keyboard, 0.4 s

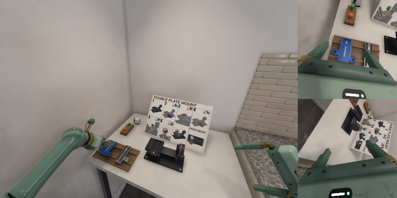R 327 345 244, -48 67 57, -28 -73 62, 110. L -257 471 491, 27 70 66, 92 0 -38, 110. Base. Head 15 23. Camera 573, 0 39 92, 100 0 0

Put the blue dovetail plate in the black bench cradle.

L> d3 f28 w8 j1 x26
